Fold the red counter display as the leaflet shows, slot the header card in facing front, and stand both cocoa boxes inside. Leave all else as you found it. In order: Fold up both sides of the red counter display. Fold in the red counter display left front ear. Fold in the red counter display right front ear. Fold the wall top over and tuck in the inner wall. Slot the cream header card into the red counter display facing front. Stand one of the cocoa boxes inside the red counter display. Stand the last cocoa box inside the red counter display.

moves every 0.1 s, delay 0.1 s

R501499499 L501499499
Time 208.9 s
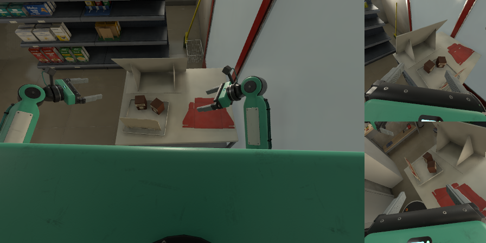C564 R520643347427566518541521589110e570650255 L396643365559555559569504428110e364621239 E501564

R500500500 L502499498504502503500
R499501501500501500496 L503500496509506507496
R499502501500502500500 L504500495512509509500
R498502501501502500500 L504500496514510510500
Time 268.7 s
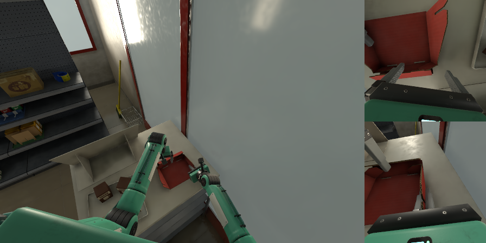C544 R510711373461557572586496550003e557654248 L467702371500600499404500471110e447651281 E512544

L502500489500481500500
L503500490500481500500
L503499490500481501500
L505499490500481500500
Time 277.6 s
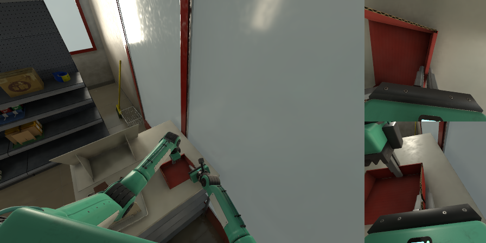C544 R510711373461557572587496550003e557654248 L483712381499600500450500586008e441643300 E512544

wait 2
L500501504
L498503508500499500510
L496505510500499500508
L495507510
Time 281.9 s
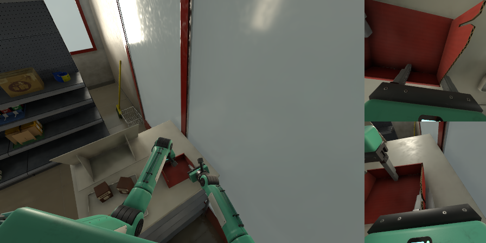C544 R510711374462556573587495549003e555654248 L472713373497600498412497452074e450650284 E512544

hold
hold
hold
L498501502500496500510
R502504494498498500500 L496501502500496500504
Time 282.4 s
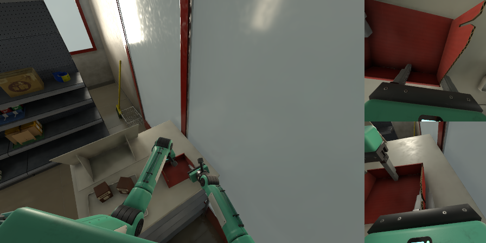C544 R510711375463556574587495548003e555654248 L472713373497600498412497452081e450650284 E512544

R500504493496496503500 L497501502500497500500
R502504494494496506500
hold
hold
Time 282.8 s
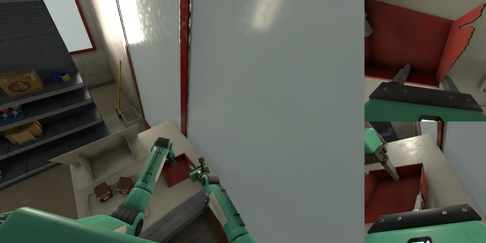C544 R510711374459556572588502548003e557653249 L472714373498600498413498452078e450650284 E512544

R502504494499497498500
R501504494500497496500
hold
hold
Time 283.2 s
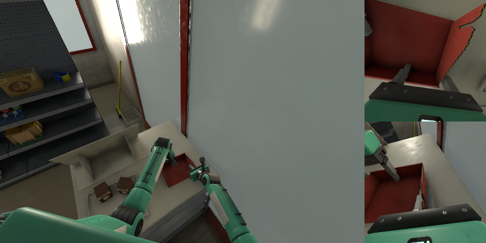C544 R510711374460556572587500549004e556653249 L472714373498600498413498451078e450650284 E512544

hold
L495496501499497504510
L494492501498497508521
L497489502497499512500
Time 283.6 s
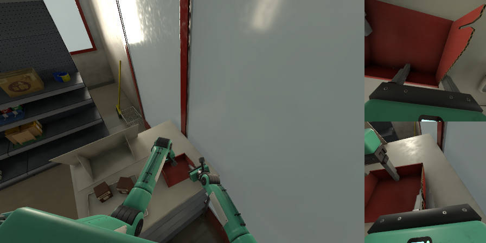C544 R510711375461557573588499548004e556654249 L471713373495600497413494451096e450650285 E512544

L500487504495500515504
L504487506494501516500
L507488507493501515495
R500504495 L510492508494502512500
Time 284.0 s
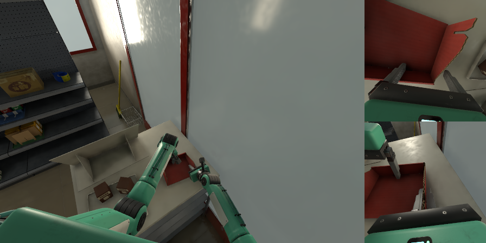C544 R510711374460557572587499549009e557654248 L472709374475596490415474455101e455645294 E512544

L511494509496503510493
L510496508497503507500
L507497507499503503500
L506499505
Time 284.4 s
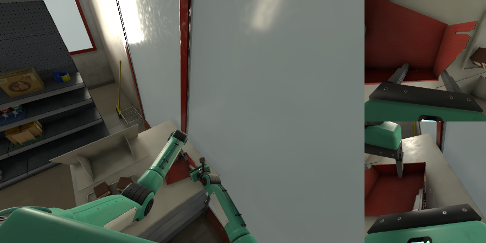C544 R511711374461556573588499548007e556654248 L475707377463592485417460462089e459640301 E512544

L505499503501500500500
hold
hold
L501499500501499500513
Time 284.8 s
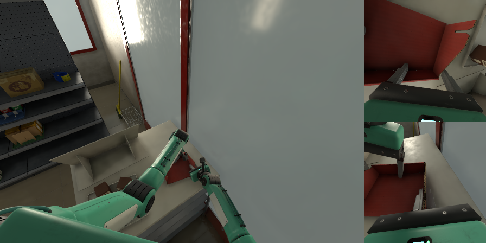C544 R511711374462557573588499547006e556654248 L475707377462591485417459463090e459639302 E512544

L498499498501499501511
L498499500500499502500
L500499502499499504491
L504500504499499504500
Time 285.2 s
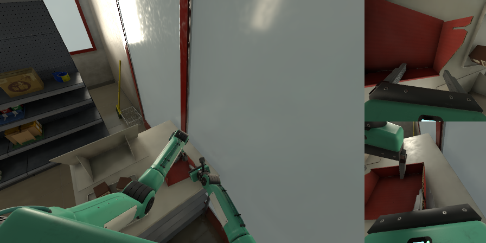C544 R510711374461557572588500548004e556654248 L474707376461591484417457464092e459639302 E512544

L506499506500498504500
L505499505
hold
L502500503
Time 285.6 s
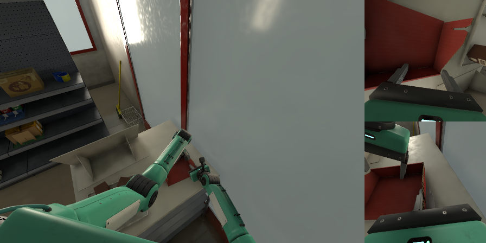C544 R511711375462557573588499547005e555654249 L476707377457588482419453465090e462636305 E512544

hold
hold
L500500504502503500496
L500501505503507499500
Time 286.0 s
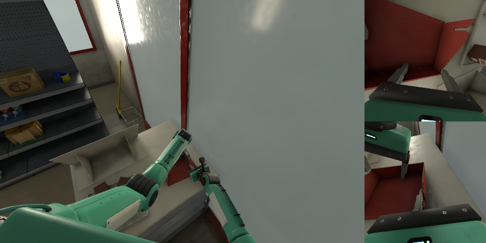C544 R510711374462557573588499547005e555654248 L476708378457589483418454467088e462636305 E512544

L499503505505506495500
L498505503506502491500
L499506502505499492500
L498509501
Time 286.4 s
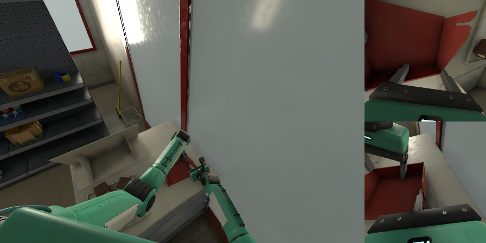C544 R510712375461557573588499547005e555654249 L476708379463592489413462470087e459640302 E512544

L498510501502499498500
hold
hold
L497509501
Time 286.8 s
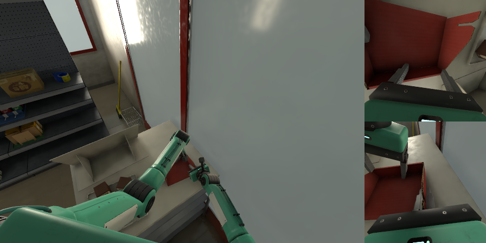C544 R510712375462557573588499547004e555654249 L476708379463592489413461469087e459639302 E512544

hold
R498504494499495499500 L496511500
R498504493500495498500 L496512500
L496513500
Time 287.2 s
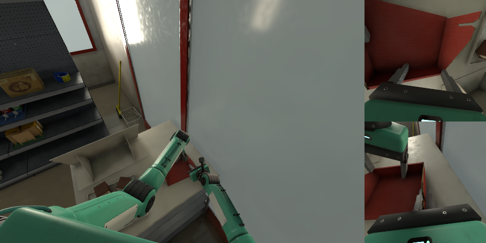C544 R510712375462557573588498548005e554654249 L476709379463592489413461469087e459639302 E512544

R498504493499496499500
hold
hold
R499503497499498499500 L497512498502502497500
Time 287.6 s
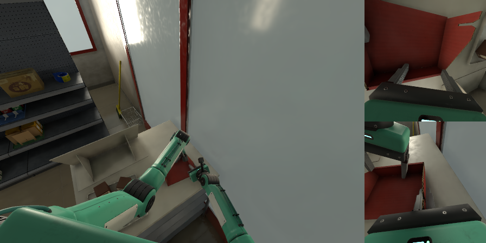C544 R510712375463557573588497547005e554654249 L476709379463592489413461469088e459639303 E512544

R500502499500500499500 L498511496502504497500
R500502500 L499510496501504497500
L499508496500504498500
L500503497498503502500
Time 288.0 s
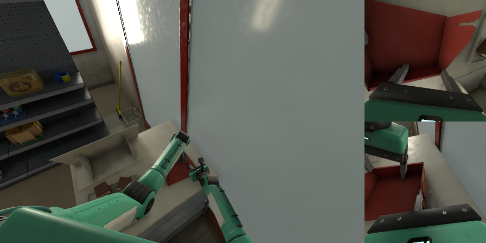C544 R511711375464557574589497546004e553654248 L477709379462592492412461472087e459640301 E512544

L502498498497502507500
L501498498497501506500
hold
hold
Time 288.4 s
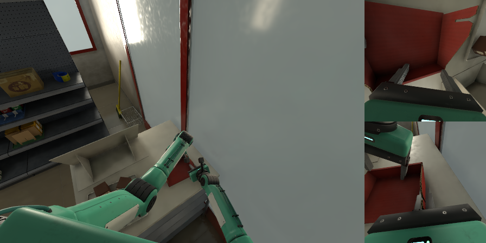C544 R510711374463557574588497547003e553654247 L477708378456589490415454475086e460638302 E512544

R499502498499499499521 L502479497503500494491
R500501498499499499527 L504458496506499489483
L502449493508498486500
R500497497e504500501 L499454489507496486500
